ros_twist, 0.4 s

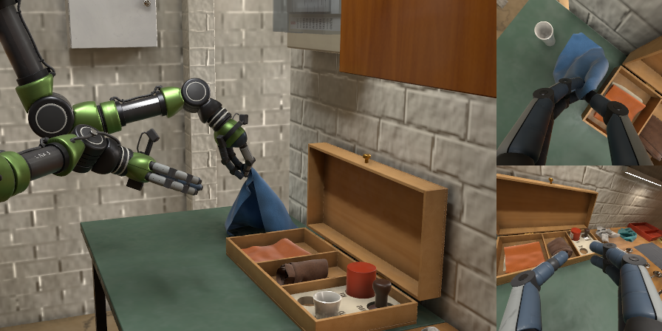R 452 -103 241, 83 -48 -29, -40 -87 29, 32, tips 0 -25 145, 12 24 147, -12 24 147. L 664 172 191, 38 21 -90, 52 -85 2, 0, tips 0 4 146, 12 -3 147, -12 -4 147. Base. Camera 93 -1365 586, 35 91 -23, 93 -36 0

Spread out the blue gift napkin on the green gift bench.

right_twist: {linear: {x: 0.000, y: 0.000, z: 0.000}, angular: {x: 0.00, y: 0.00, z: 0.00}}
right_gripper: {position: 0.032}
right_thumb: {thumb_x: 0.000, thumb_y: 0.000, thumb_z: 0.000}
right_index: {index_x: 0.000, index_y: 0.000, index_z: 0.000}
right_middle: {middle_x: 0.000, middle_y: 0.000, middle_z: 0.000}
left_twist: {linear: {x: -0.025, y: -0.006, z: 0.093}, angular: {x: 0.30, y: -0.05, z: -0.56}}
left_gripper: {position: 0.000}
left_thumb: {thumb_x: 0.000, thumb_y: 0.000, thumb_z: 0.000}
left_index: {index_x: 0.000, index_y: 0.000, index_z: 0.000}
left_middle: {middle_x: 0.000, middle_y: 0.000, middle_z: 0.000}
cmd_vel: {linear: {x: 0.000, y: 0.000}, angular: {z: 0.000}}
